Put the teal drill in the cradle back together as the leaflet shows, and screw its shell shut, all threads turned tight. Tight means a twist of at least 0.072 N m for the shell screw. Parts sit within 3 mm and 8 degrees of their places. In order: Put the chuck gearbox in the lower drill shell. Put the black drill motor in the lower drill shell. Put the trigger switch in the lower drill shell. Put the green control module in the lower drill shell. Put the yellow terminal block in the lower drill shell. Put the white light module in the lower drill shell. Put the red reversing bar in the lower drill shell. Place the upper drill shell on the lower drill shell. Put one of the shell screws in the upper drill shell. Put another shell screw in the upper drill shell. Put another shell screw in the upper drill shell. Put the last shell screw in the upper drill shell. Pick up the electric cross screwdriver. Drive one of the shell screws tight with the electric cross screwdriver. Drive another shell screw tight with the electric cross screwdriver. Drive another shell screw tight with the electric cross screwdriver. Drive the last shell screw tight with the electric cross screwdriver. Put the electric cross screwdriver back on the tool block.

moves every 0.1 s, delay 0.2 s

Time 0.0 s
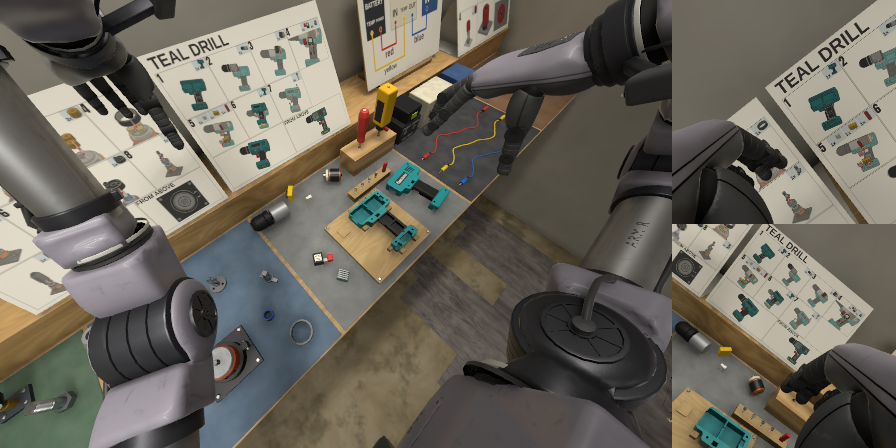C561 R551558311500600500432500574096t515488623i526605624m505606625r484606622l460602603e628562305 L436558323500600500568500426096t515512623i526395624m505394625r484394622l460398603e455571252 E458561

hold
R500499500e500499500 L500499500
R500496500e500496500 L500496500
R500492500e500492500 L500492500e500492500
R500488500e500488500 L500488500e500489500
R499485500e499485501 L500485500e500485500
R499482500e499482501 L500482500e500482500
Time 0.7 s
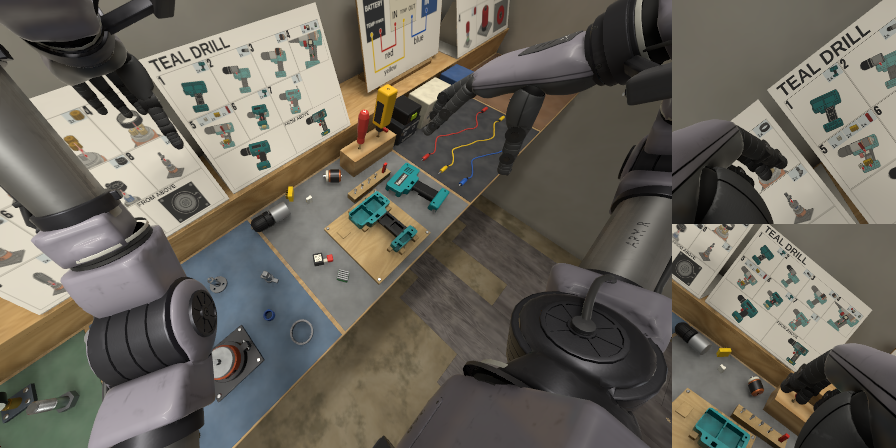C561 R551557311500600500432500574096t515488623i526605624m505606625r484606622l460602603e628561305 L436557323500600500568500426096t515512623i526395624m505394625r484394622l460398603e455570252 E458561

R500478500e507472492 L500479500e500479500
R500475500e515461480 L500475500e499475500
R500475500e514461480 L500475500e499474500
R500476500e507469488 L500477500e499476500
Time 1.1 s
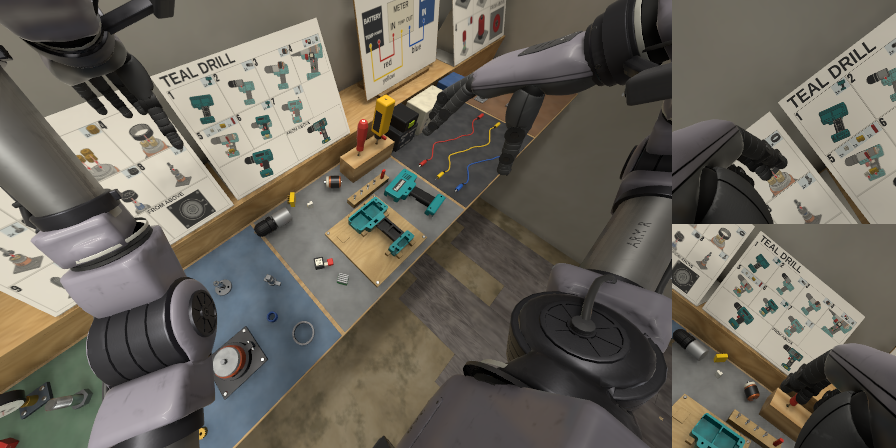C561 R545552314500600500432500573096t515488623i526605624m505606625r484606622l460602603e625552305 L429552325500600500568500427096t515512623i526395624m505394625r484394622l460398603e449564254 E458561

R500478500e502477496 L500479500e500479500
R499480500e498483504 L500481500e500481500
R499479500e499480502 L500479500e500479500
R500478500e501478499 L500478500e500478500
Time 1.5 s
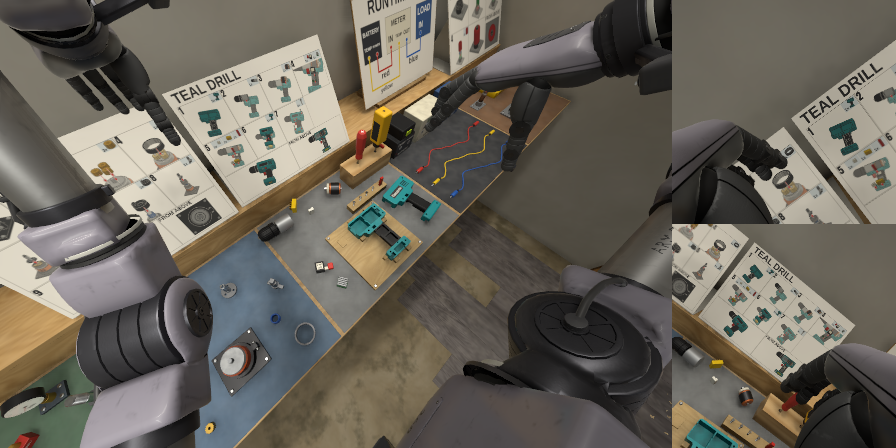C561 R547554315501600500433501574096t515488623i526605624m505606625r484606622l460602603e629552301 L431553327500600500567500426096t515512623i526395624m505394625r484394622l460398603e450567256 E458561

R500480500e499481501 L500480500e500479500
R500480500e500480500 L500480500e500480500
R500480500e500479500 L500479500e500480500
R500480500e499481502 L500480500e500480500
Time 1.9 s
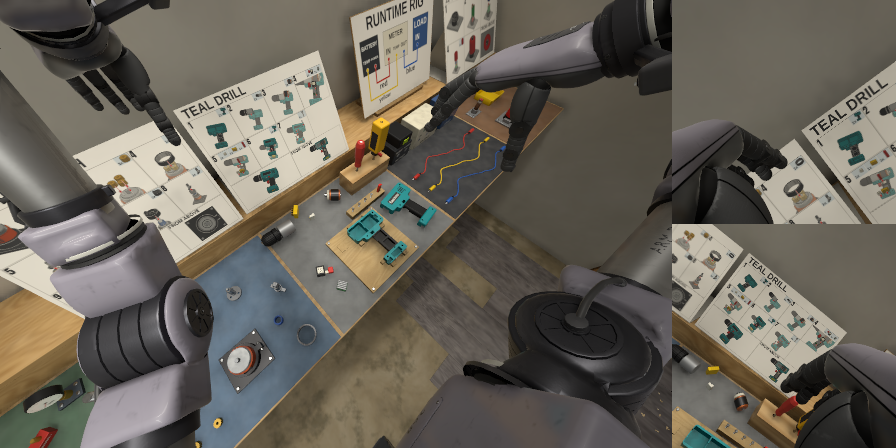C560 R549553317500600500433500574096t515488623i526605624m505606625r484606622l460602603e630552303 L433553329500600500568500426096t515512623i526395624m505394625r484394622l460398603e452566257 E458561

R500479500e500479500 L500480500e500480500
R500479500e500479500 L500479500e500479500
R500480500e499481502 L500480500e500480500
R499479500e501478499 L500479500e500479500
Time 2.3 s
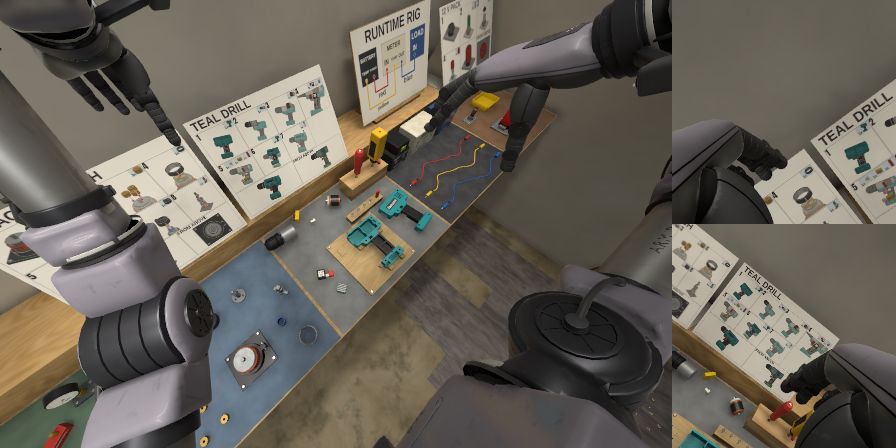C561 R547557313500600500432500574096t515488623i526605624m505606625r484606622l460602603e628556299 L431557325500600500568500426096t515512623i526395624m505394625r484394622l460398603e450570253 E458561

R500479500e500480501 L500479500e500479500
R500479500e500479500 L500480500e500479500
R500478500e501477498 L500479500e500478500
R500479500e499480501 L500478500e500478500
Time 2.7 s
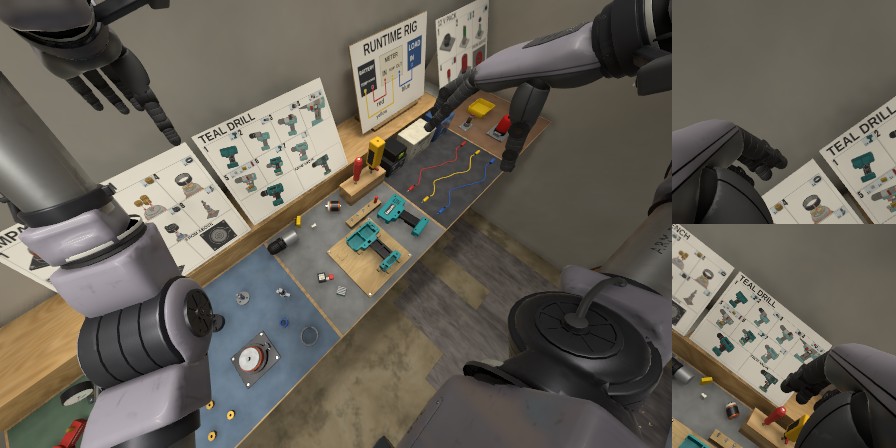C561 R547552312500600500432500573096t515488623i526605624m505606625r484606622l460602603e629550299 L431552323500600500568500427096t515512623i526395624m505394625r484394622l460398603e451564252 E458561

R500480500e499481503 L500479500e500479500
R500480500e500479499 L500480500e500480500
R500481500e499482502 L500481500e500481500
R500479500e500479500 L500479500e500479500
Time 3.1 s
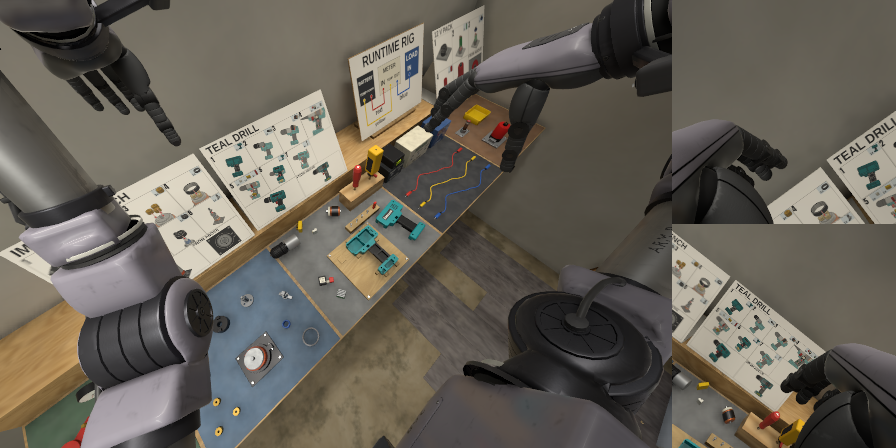C561 R548557313500600500433500574096t515488623i526605624m505606625r484606622l460602603e629556299 L432556326500600500567500426096t515512623i526395624m505394625r484394622l460398603e450570254 E458561

R500479500e500480501 L500480500e500480500
R500480500e500480500 L500480500e500480500
R499480500e499480501 L500480500e500480500
R500479500e501478499 L500478500e500478500
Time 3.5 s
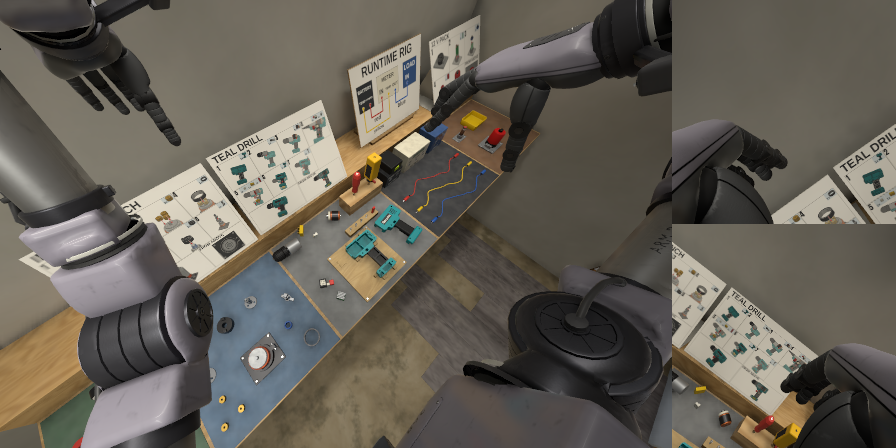C561 R548552313500600500433501574096t515488623i526605624m505606625r484606622l460602603e629551300 L433552327500600500567500426096t515512623i526395624m505394625r484394622l460398603e451565255 E458561

R500480500e499481501 L500480500e500480500
R500480500e499482502 L500481500e500481500
R500482500e495487508 L500482500e501482500
R500485500e486498520 L500484500e501485500
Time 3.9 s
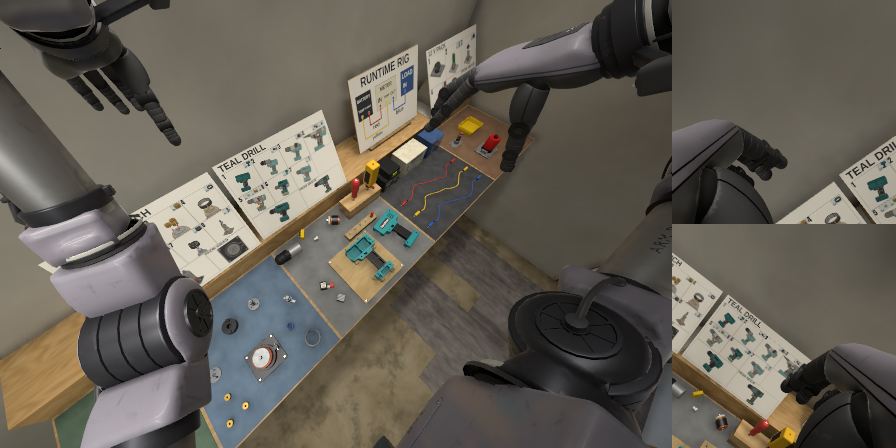C561 R548557315500600500432500573096t515488623i526605624m505606625r484606622l460602603e629556302 L432557326500600500568500427096t515512623i526395624m505394625r484394622l460398603e451570254 E458561

R500488500e484503521 L500488500e501488500
R500492500e492499510 L500493500
L500497500
hold
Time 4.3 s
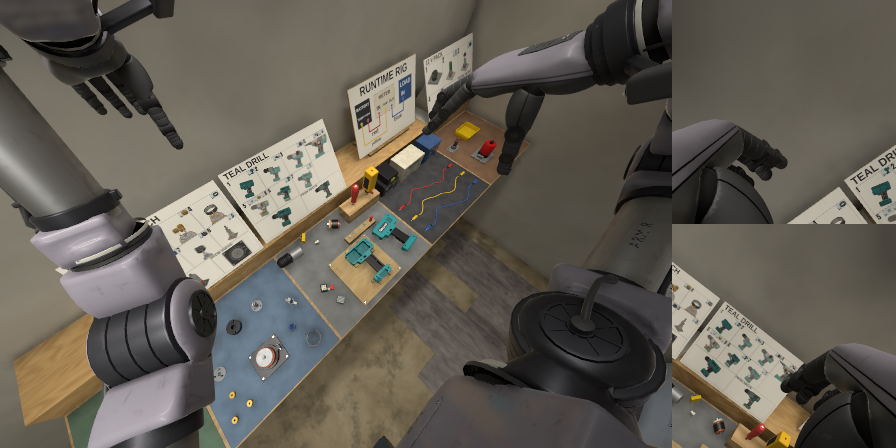C560 R544556310500600500434500575096t515488623i526605624m505606625r484606622l460602603e620560303 L428556324500600500567500425096t515512623i526395624m505394625r484394622l460398603e447569252 E458561

hold
hold
hold
B499498503
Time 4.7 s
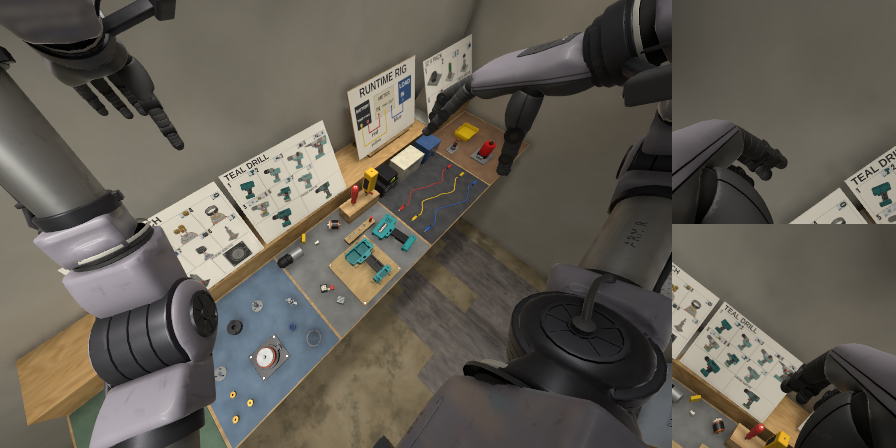C561 R544557310500600500434500575096t515488623i526605624m505606625r484606622l460602603e620561303 L428557324500600500567500425096t515512623i526395624m505394625r484394622l460398603e447570252 E458561

B495495509
B491490517
L501500500 B486484526
B482479534
B478475542
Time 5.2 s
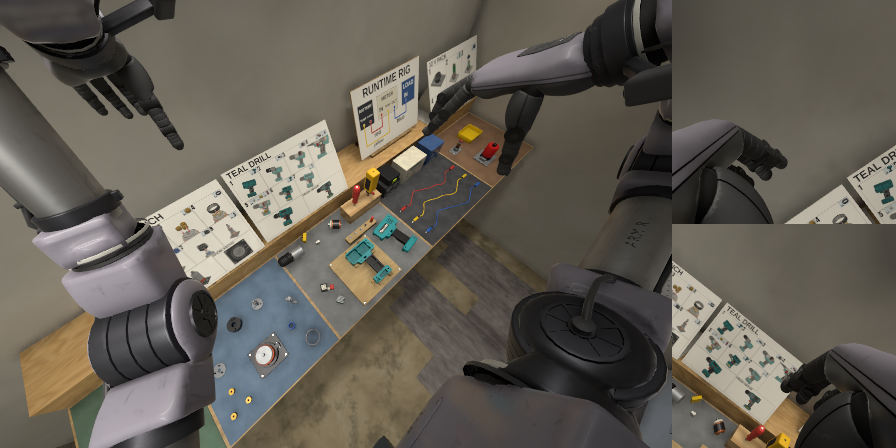C561 R548558315500600500432500573096t515488623i526605624m505606625r484606622l460602603e624562310 L432558326500600500568500427096t515512623i526395624m505394625r484394622l460398603e452571255 E458561

B475471548
B472466556
B470462561
B467458567
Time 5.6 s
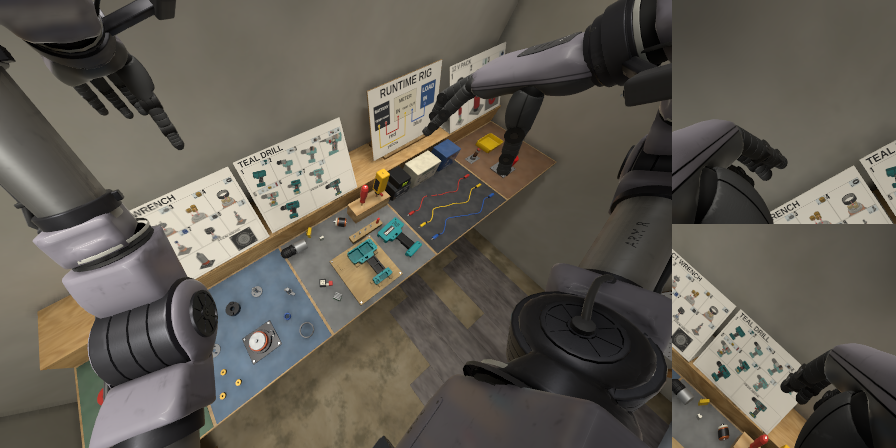C561 R547555316500600500432501573096t515488623i526605624m505606625r484606622l460602603e624559311 L431555326500600500569500427096t515512623i526395624m505394625r484394622l460398603e452568255 E458561

B464456571
B463454574
B461451580
B460449582
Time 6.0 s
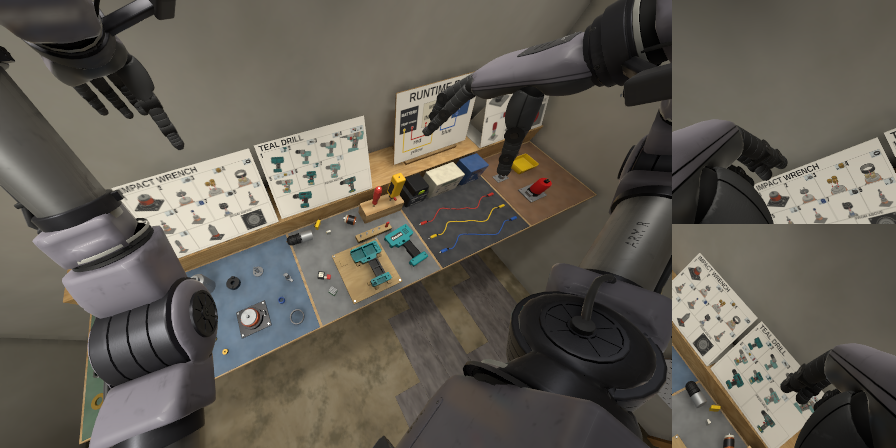C561 R549556316501600500431501572096t515488623i526605624m505606625r484606622l460602603e626560312 L433556325500600500569500428096t515512623i526395624m505394625r484394622l460398603e454569254 E458561

B459448583
B460449581
B460449581
B461451580
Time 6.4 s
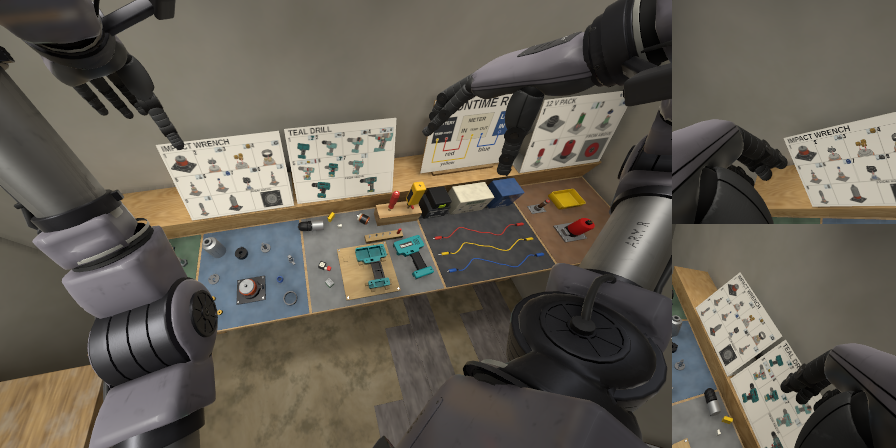C561 R544553319501600500431501572096t515488623i526605624m505606625r484606622l460602603e621556314 L428553328500600500569500428096t515512623i526395624m505394625r484394622l460398603e449566257 E458561

B462452578
B462452577
B464455572
B467459567
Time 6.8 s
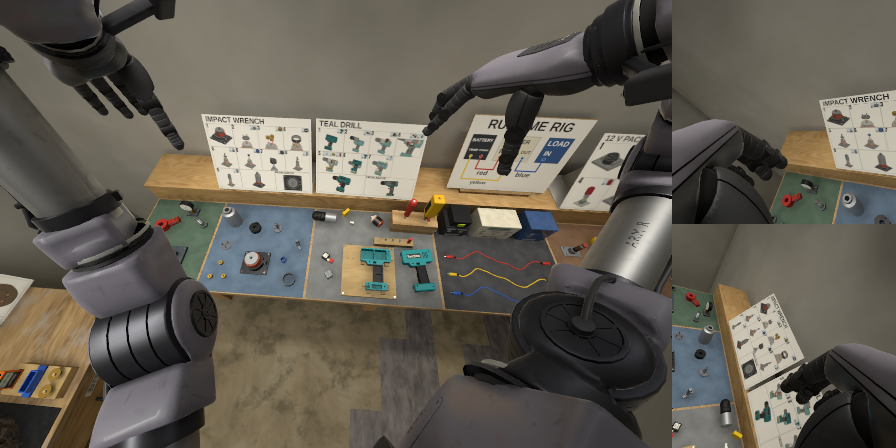C561 R552560316501600500428501570096t515488623i526605624m505606625r484606622l460602603e628563317 L435559321500600500572500430096t515512623i526395624m505394625r484394622l460398603e461573248 E458561

B469461564
B471465557
B474470550
B478474543
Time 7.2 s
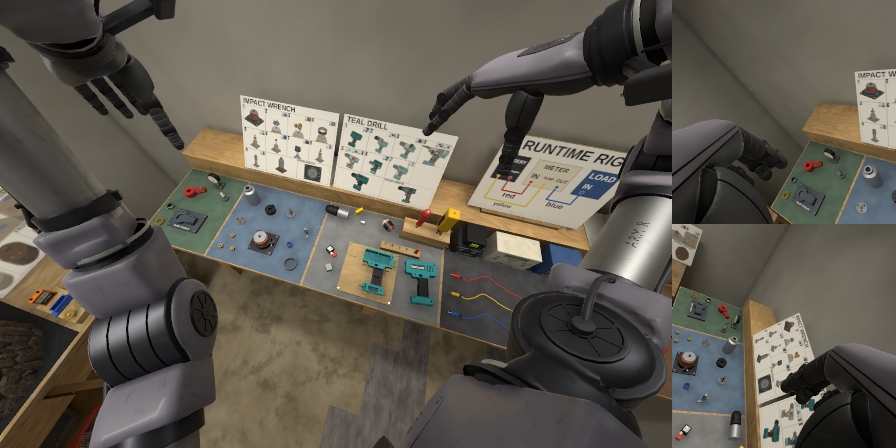C561 R548557315501600500431501573096t515488623i526605624m505606625r484606622l460602603e624561310 L432557325500600500569500427096t515512623i526395624m505394625r484394622l460398603e453570254 E458561

B482478536
B485483528
B489488520
B494493512
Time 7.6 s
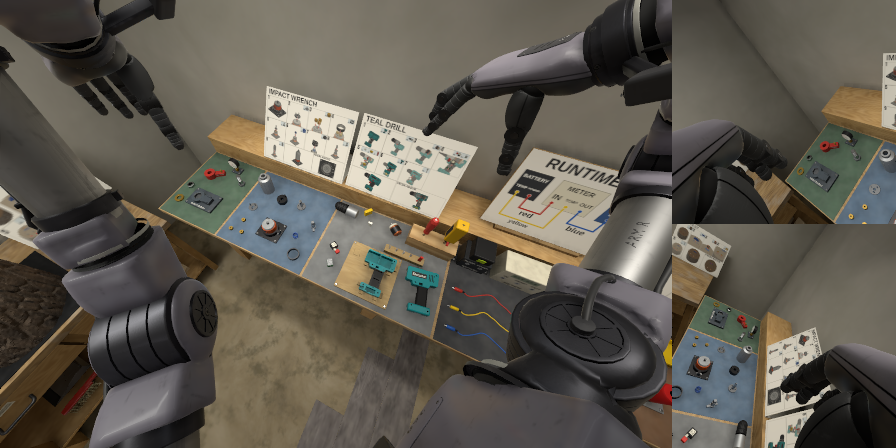C560 R547558315501600500431501572096t515488623i526605624m505606625r484606622l460602603e623562311 L431558325500600500569500428096t515512623i526395624m505394625r484394622l460398603e451571254 E458561

hold
hold
hold
hold
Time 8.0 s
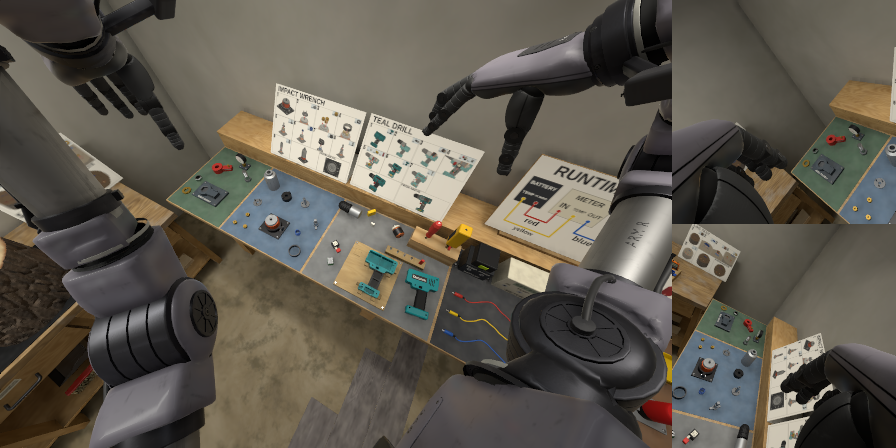C561 R543557317500600500433500575096t515488623i526605624m505606625r484606622l460602603e619561310 L428557331500600500567500425096t515512623i526395624m505394625r484394622l460398603e446570259 E458561

hold
B504502507
B513505523
B523510540
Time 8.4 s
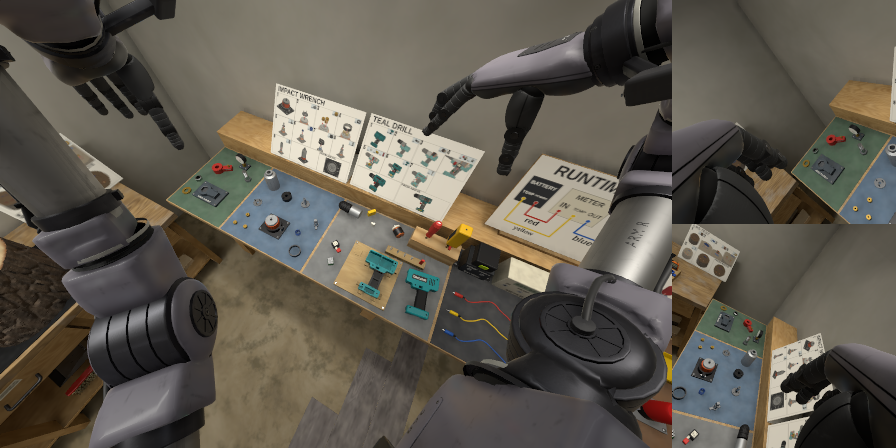C561 R542557318500600500433501574096t515488623i526605624m505606625r484606622l460602603e618561311 L427557330500600500567500426096t515512623i526395624m505394625r484394622l460398603e445570259 E458561

B529513549
B528512547
B521509538
B510504519
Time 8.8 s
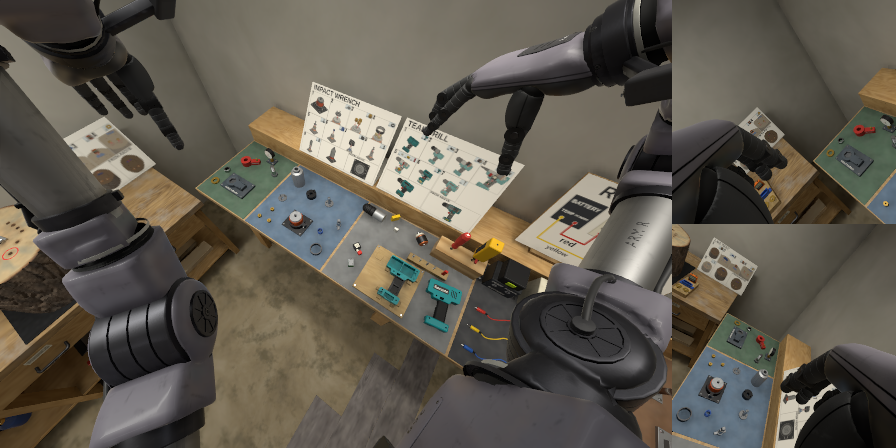C560 R540555317500600500431500572096t515488623i526605624m505606625r484606622l460602603e616559313 L423555327500600500569500428096t515512623i526395624m505394625r484394622l460398603e445569256 E458561

hold
hold
hold
hold
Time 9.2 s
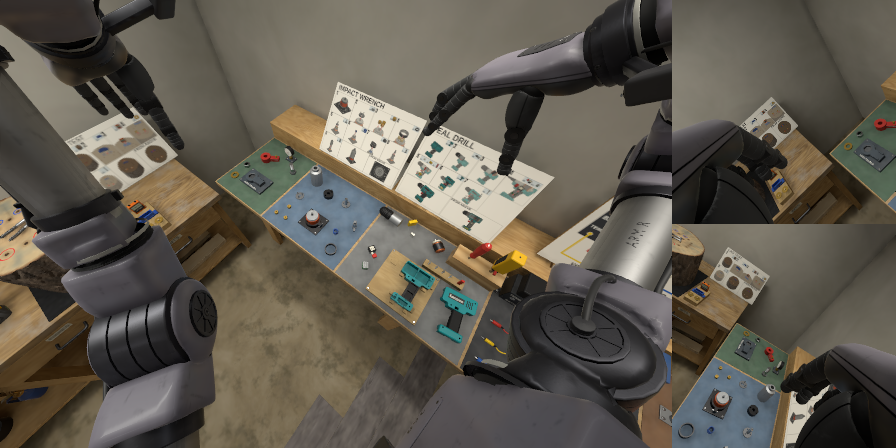C561 R546556313501600500434501575096t515488623i526605624m505606625r484606622l460602603e622560306 L431556327500600500566500425096t515512623i526395624m505394625r484394622l460398603e449569255 E458561

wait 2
Rr500495501
Rr502472499l503485506
Rr505441477l510454501
Rr504441451l513438477
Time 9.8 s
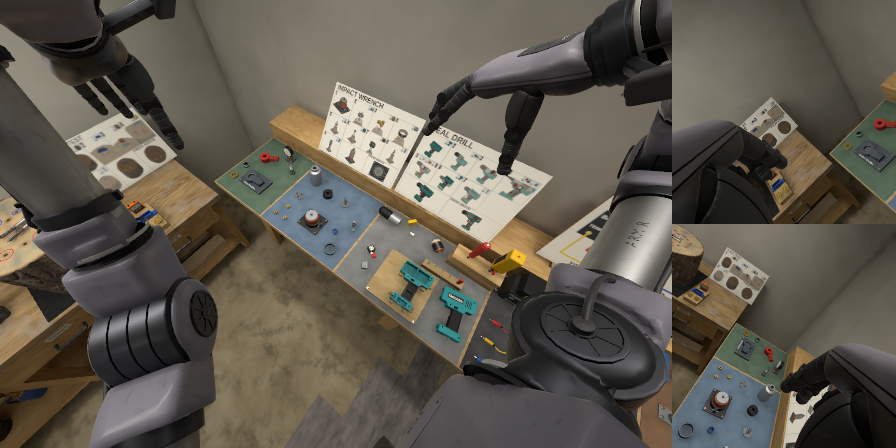C560 R544560317500600500433500574096t515488623i526605624m505606625r484603622l460602603e621564310 L429560329500600500567500426096t515512623i526395624m505394625r484394622l460398603e448573257 E458561

Rr502466451l509453453
Rr500491467
hold
Rr500500495l500500494
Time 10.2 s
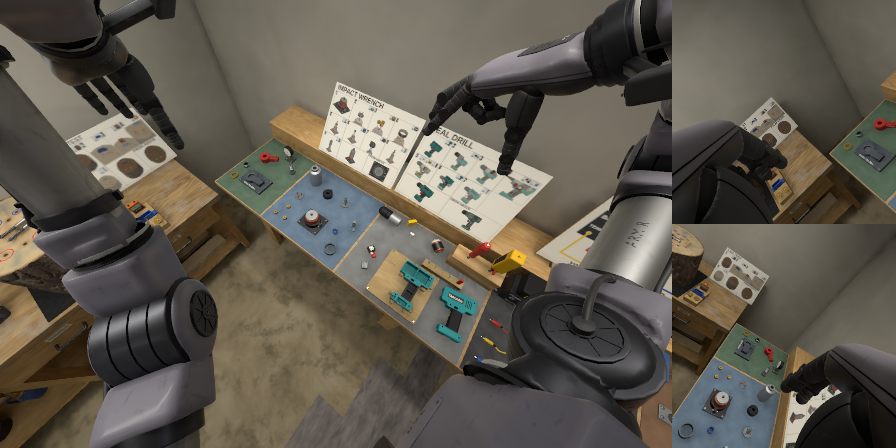C560 R544560317500600500433500574096t515488623i526605624m505606625r489540572l473536567e621564310 L429560329500600500567500426096t515512623i526395624m505394625r484394622l460398603e448573257 E458561

Rl500501496
R499501500499500500500
R497502499497500501500r500500499
R495504499496501502500
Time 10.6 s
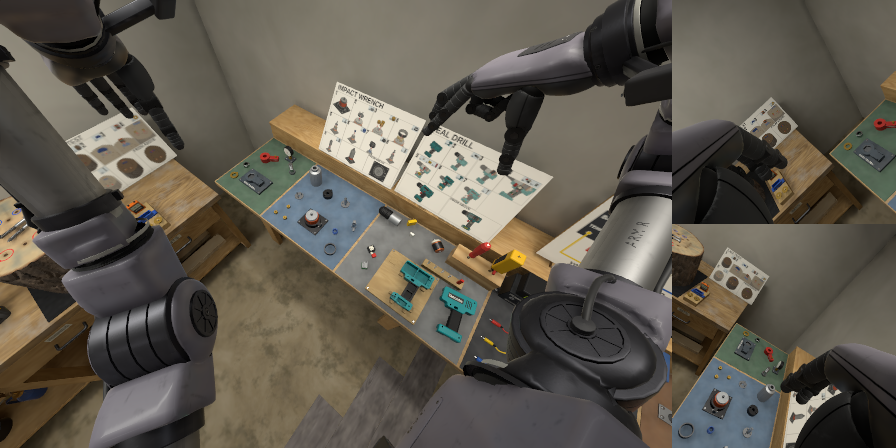C560 R544560317500600499433501574096t515488623i526605624m505606625r489540567l473538560e621564310 L429560329500600500567500426096t515512623i526395624m505394625r484394622l460398603e448573257 E458561

R492506498494501502500e497502503
R489507497491501503500e501499499
R488508497488502504500e498502502
R485510496486502504500e495506506
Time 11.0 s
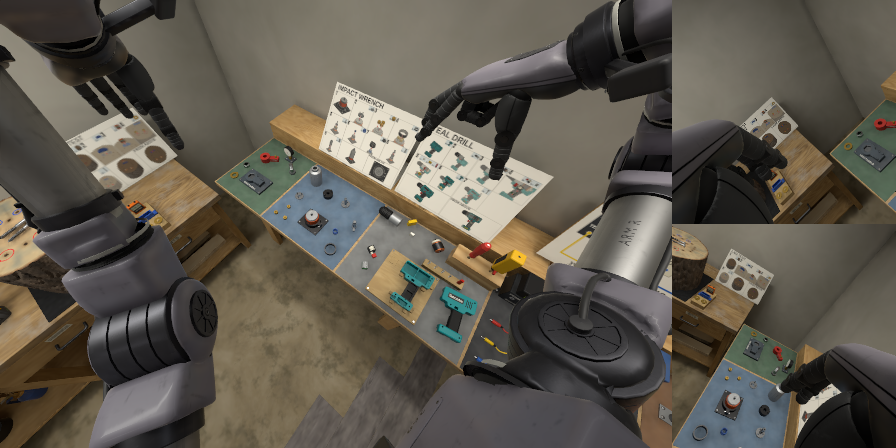C561 R543558312498600492434505575096t515488623i526605624m505606625r489540566l473538559e621561308 L431556327500600500567500425096t515512623i526395624m505394625r484394622l460398603e449569255 E458561

R484511495484503504500e494507507
R482512495482504505500e493509507
R481513494479505505500
R480514493477506505500
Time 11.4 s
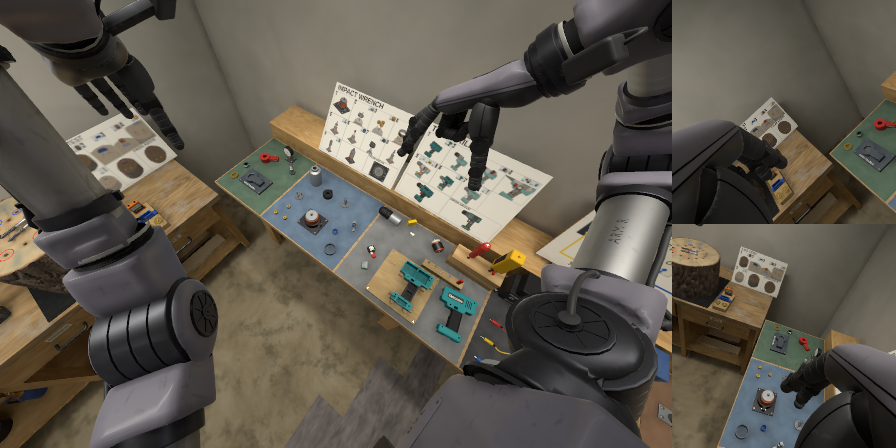C561 R541564306491595470436517575096t515488623i526605624m505606625r489540566l473538559e624565306 L435558323500600500567500426096t515512623i526395624m505394625r484394622l460398603e454571251 E458561

R479514493475508504500e493514506
R478515493472510503500e496513503
R478515493469512502500e496516503
R478514495467513502500e495520503
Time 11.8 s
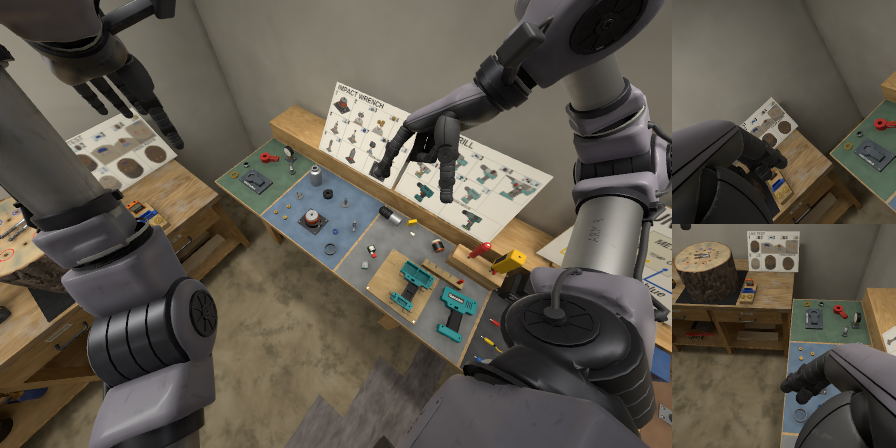C561 R527568306480577440443541571096t515488623i526605624m505606625r489540566l473538559e616569313 L431556327500600500567500425096t515512623i526395624m505394625r484394622l460398603e449569255 E458561

R479515497464515500500e496523501
R479516499462517498500e497524499
R480518502460518496500e497524496
R482520506459519493500e501526493
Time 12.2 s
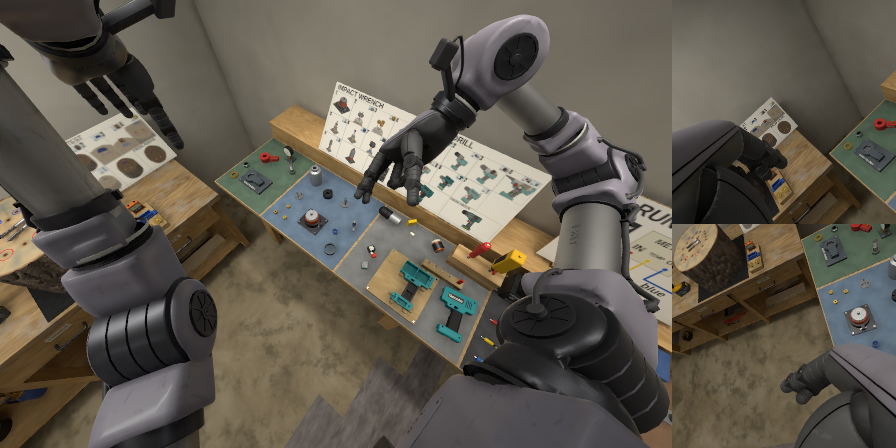C560 R515577305464538414455573551096t515488623i526605624m505606625r489540566l473538559e612581318 L429560329500600500567500426096t515512623i526395624m505394625r484394622l460398603e448573257 E458561

R483524510456521491500e501527490
R485529513454522489500
R488534516452522487500
R492541520451523485500
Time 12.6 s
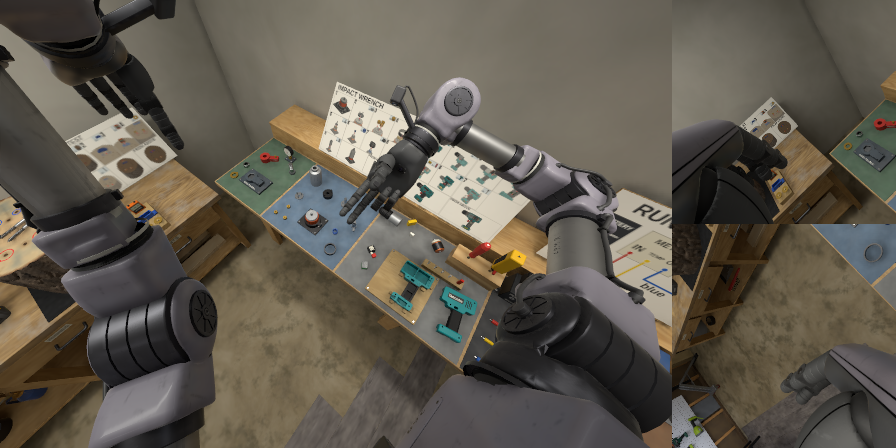C560 R507585309440487421473596505096t515488623i526605624m505606625r489540566l473538559e612593315 L429560329500600500567500426096t515512623i526395624m505394625r484394622l460398603e448573257 E458561

R494551523448526482500
R497560527449530478500
R496561530454532478500
R495555533459534480500
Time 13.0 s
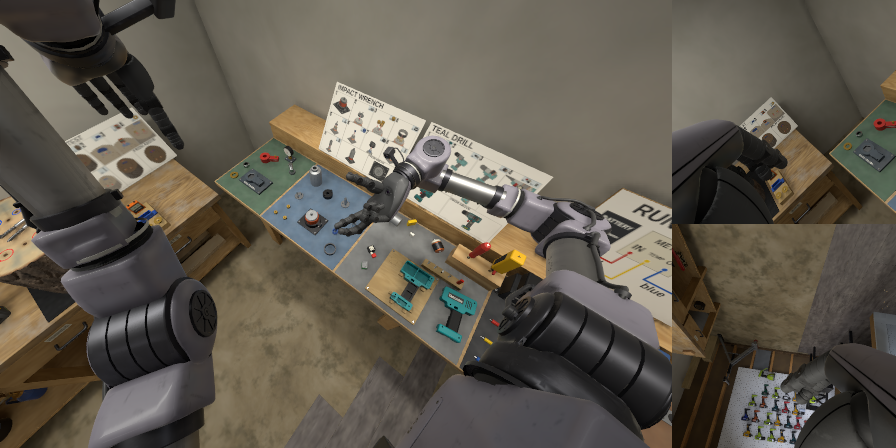C560 R502604320412463471486579441096t515488623i526605624m505606625r489540566l473538559e616605306 L429560329500600500567500426096t515512623i526395624m505394625r484394622l460398603e448573257 E458561

R494541534463534484500
R497529535464536489500
R500521535463537495500
R505515534461538500500
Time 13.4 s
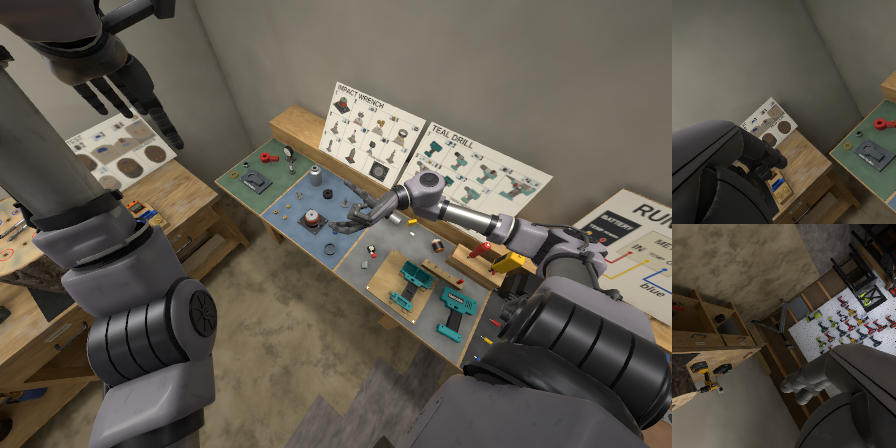C560 R500626337407491536464538415096t515488623i526605624m505606625r489540566l473538559e618615296 L429560329500600500567500426096t515512623i526395624m505394625r484394622l460398603e448573257 E458561

R509512532460538505500
R514511528463536509500
R518511525464536512500
R522509524467535514500
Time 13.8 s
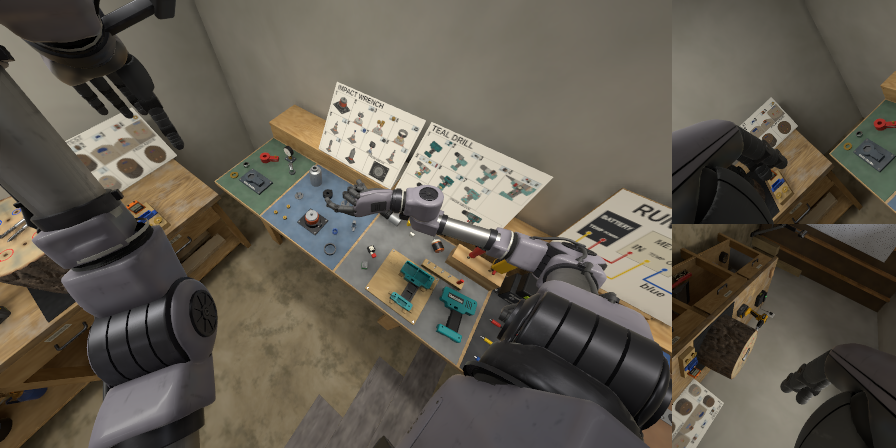C560 R504635353440525576421491440096t515488623i526605624m505606625r489540566l473538559e619619290 L429560329500600500567500426096t515512623i526395624m505394625r484394622l460398603e448573257 E458561

R524507524470535515500e499506490
R526508523471535516500
R527507521475533516500
R528510517476532515500
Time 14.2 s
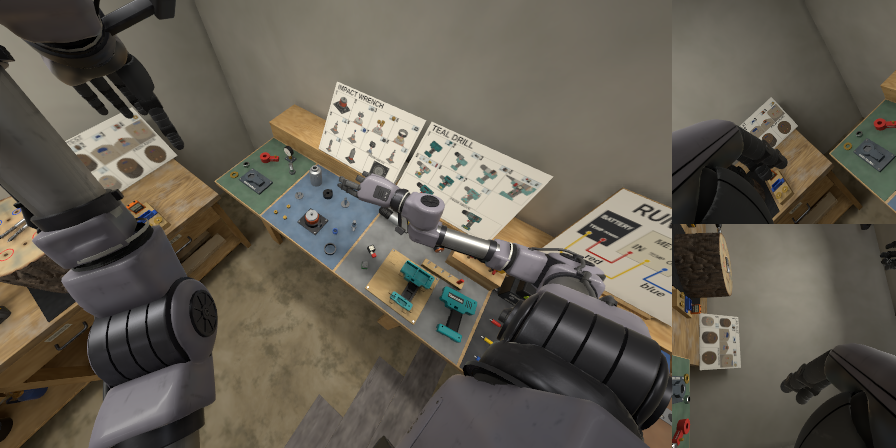C560 R516642363473557578410456501096t515488623i526605624m505606625r489540566l473538559e620622285 L429560329500600500567500426096t515512623i526395624m505394625r484394622l460398603e448573257 E458561

R529511513478531514500
R527514507479530512500
R526516503479529511500
R523515498481526510500
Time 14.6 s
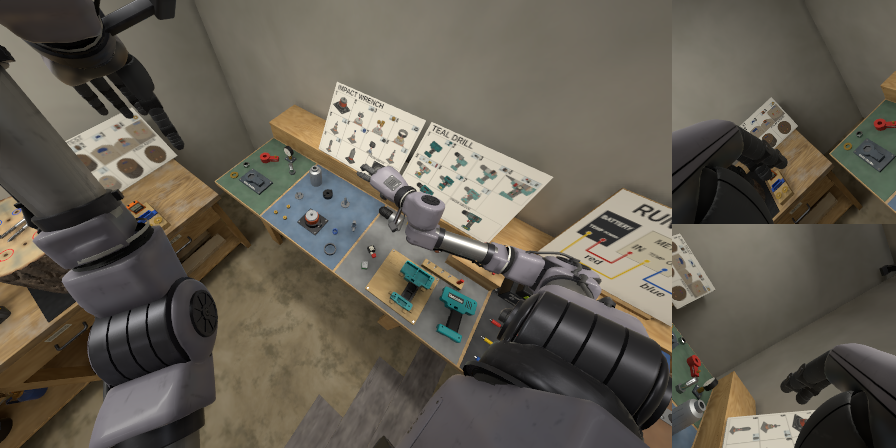C560 R529648369491579560436449558096t515488623i526605624m505606625r489540566l473538559e619624284 L429560329500600500567500426096t515512623i526395624m505394625r484394622l460398603e448573257 E458561

R522515495483524508500
R521515492484523506500
R518513490485522505500
R516512489486520504500
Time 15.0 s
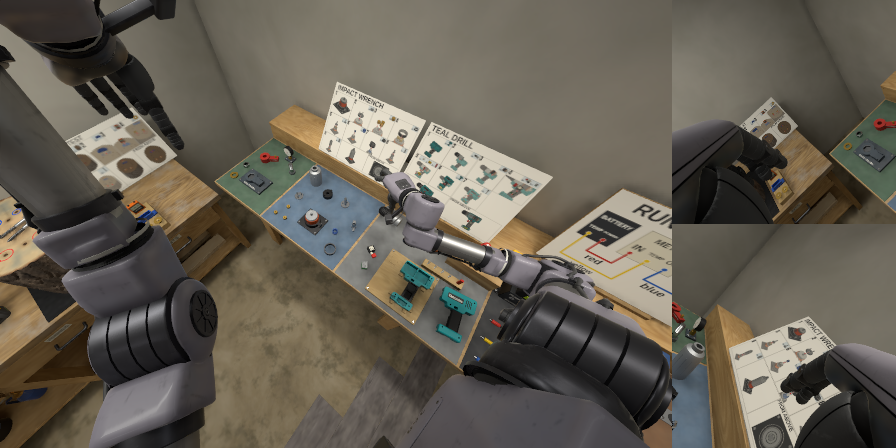C560 R540657367498593536471465589096t515488623i526605624m505606625r489540566l473538559e617627283 L429560329500600500567500426096t515512623i526395624m505394625r484394622l460398603e448573257 E458561

R514511487487518503500
R512509487489516502500
R510508488490514501500
R509507489491512501500
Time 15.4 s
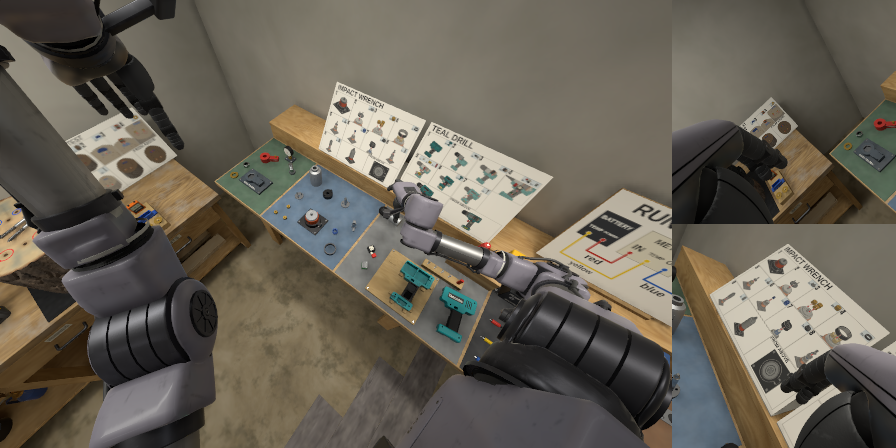C560 R547663361499599517501483599096t515488623i526605624m505606625r489540566l473538559e615629282 L429560329500600500567500426096t515512623i526395624m505394625r484394622l460398603e448573257 E458561

R508505490493510500500
R507504491494508500500
R505503493495506500500
R504502495497504500500
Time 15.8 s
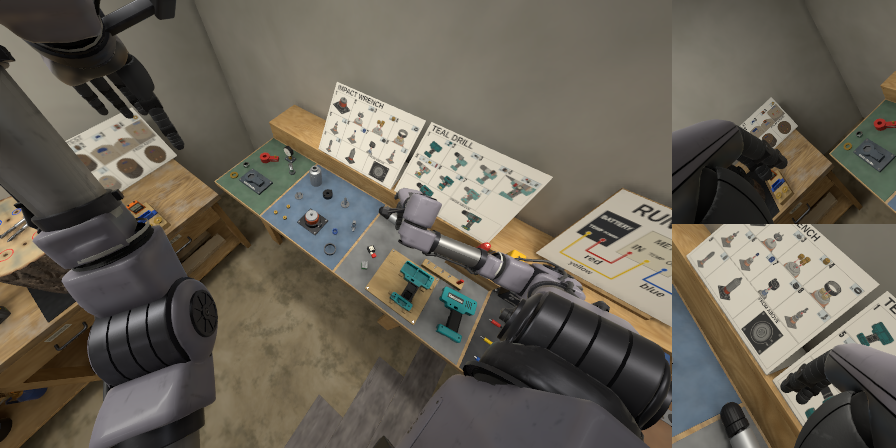C560 R551667355500600504519496598096t515488623i526605624m505606625r489540566l473538559e614630282 L429560329500600500567500426096t515512623i526395624m505394625r484394622l460398603e448573257 E458561

R502502497498503500500
hold
R500500500
hold
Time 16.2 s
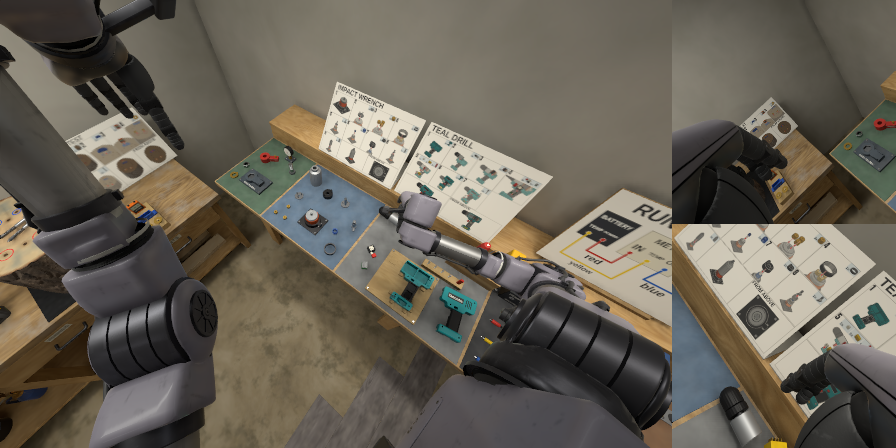C560 R552668353500600500525500597096t515488623i526605624m505606625r489540566l473538559e614630282 L429560329500600500567500426096t515512623i526395624m505394625r484394622l460398603e448573257 E458561

hold
R502512509500505500500t500501500i500499500m500499500
R505526519500510500500t500504501i500496501m500496500
R505538527500514500500t500507501i499493501m500492500
R507545532501517499500t500509501i499491501m500490500
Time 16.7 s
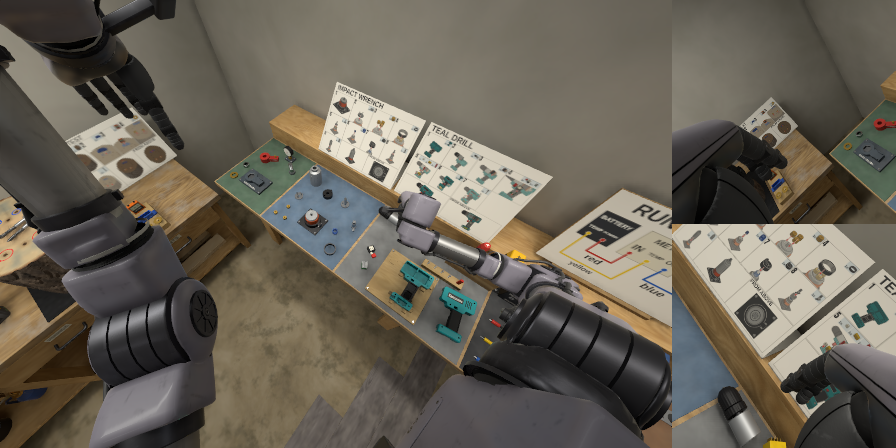C560 R553670355500600500528500596096t515488623i526605625m505606625r489540566l473538559e611633281 L429560329500600500567500426096t515512623i526395624m505394625r484394622l460398603e448573257 E458561

R507548533501518499500t500510500i499490500m500489500
R507548533501518500500t500511500i499490500m500489500
R507542530501516500500t500511500i499490500m500489500
R505534524501513499500t500511500i499490500m500489500
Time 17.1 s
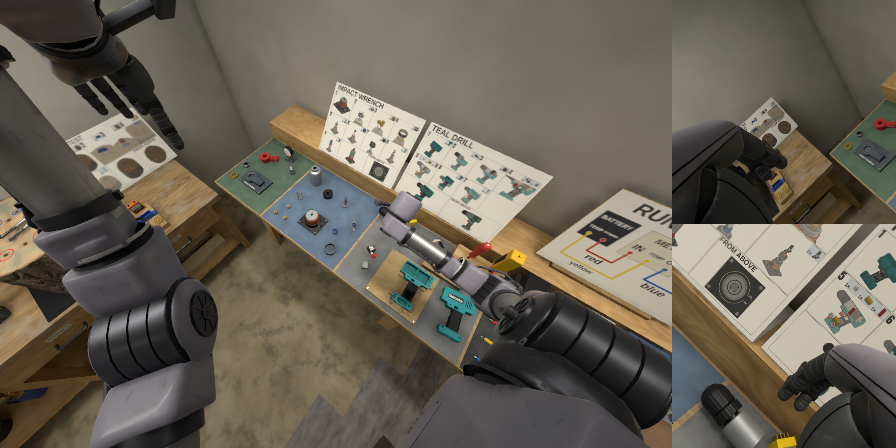C560 R556688367500600499549501587082t515498624i525595626m505596625r489540566l473538559e593645280 L429560329500600500567500426096t515512623i526395624m505394625r484394622l460398603e448573257 E458561

R504526518501510499500t500506500i500496500m500495500
R503518512501507500500t500505500i500496500m500495500
R503510507t500503500i500499500m500498500
Rt500515499i499493500m500493499r500500498l500500498
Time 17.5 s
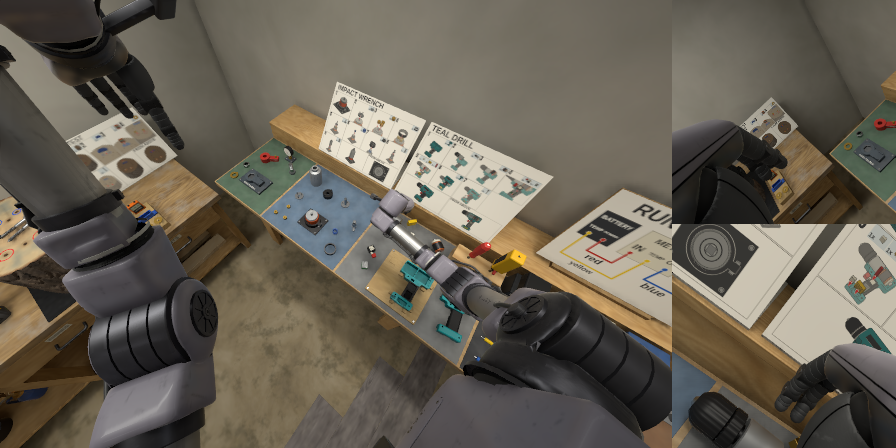C560 R558704379500600499566501575058t515511624i524583626m505583625r489540566l473538559e576648287 L429560329500600500567500426096t515512623i526395624m505394625r484394622l460398603e448573257 E458561

Rt500501500i500498500m500499500r500499500l500499500
Rr500500501l500500501
Rr500500501l500500501
hold
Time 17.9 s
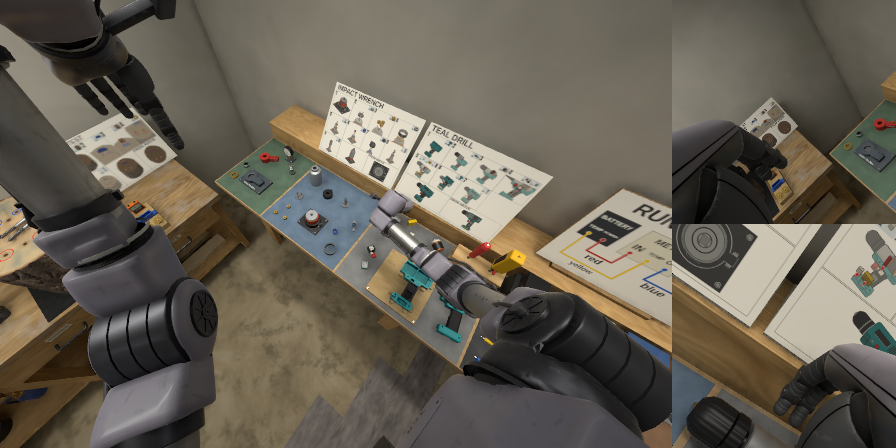C560 R558706380500600500568500574044t515520624i523579626m505578625r489540565l473538558e576648287 L429560329500600500567500426096t515512623i526395624m505394625r484394622l460398603e448573257 E458561

R500504504
R501512512500501500500
R502519516
R502522513
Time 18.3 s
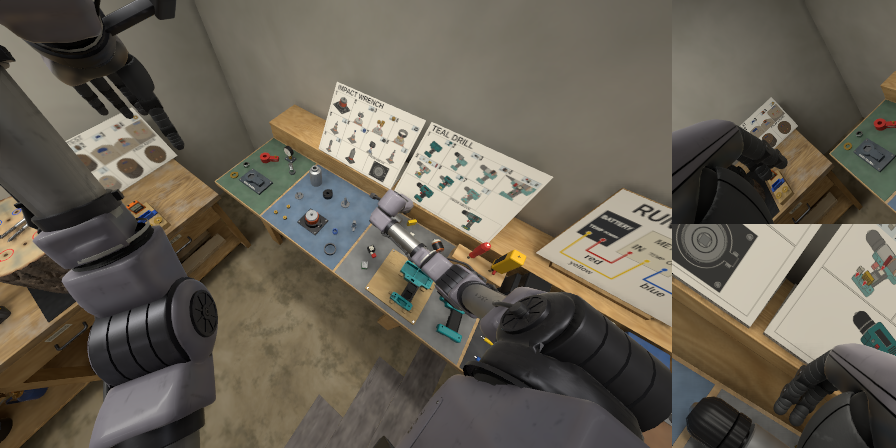C560 R558707380500600500568500574052t515513624i523580626m505580625r489540566l473538559e575648287 L429560329500600500567500426096t515512623i526395624m505394625r484394622l460398603e448573257 E458561

R501523507
R500519503
R501516502
R501512501m500502500
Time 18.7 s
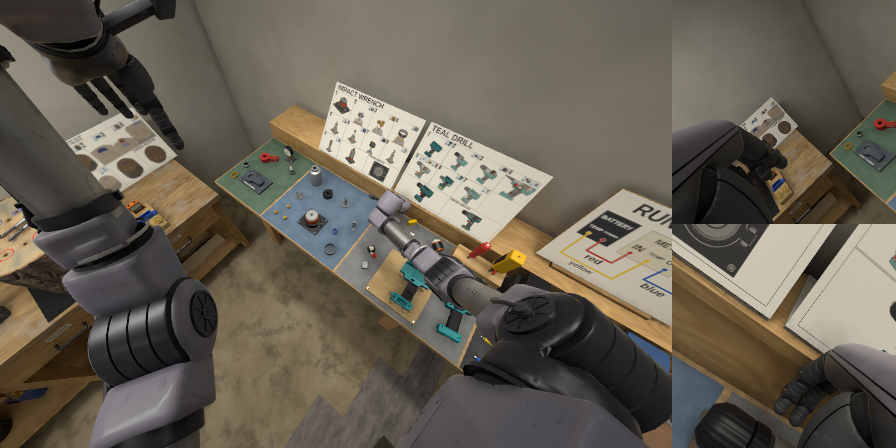C560 R559716386500600499568501573052t515513624i523580626m505579625r489540566l473538559e568647292 L429560329500600500567500426096t515512623i526395624m505394625r484394622l460398603e448573257 E458561

R500507500
hold
Rm500501500
R501500500
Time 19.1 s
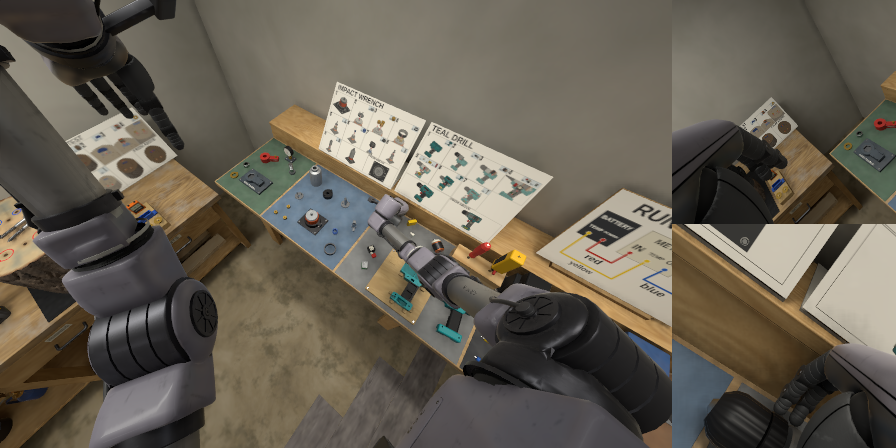C560 R559721386500600500568500573052t515513624i523580626m505580625r489540566l473538559e565647293 L429560329500600500567500426096t515512623i526395624m505394625r484394622l460398603e448573257 E458561

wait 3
R501500501m500502500
hold
hold
R501500501500500500500t500504500i500496500m500497500
Rt500505500i500495500m500495500
Rt500505500i500495500m500495500
R501500500500500500500t500504500i499494500m500495500
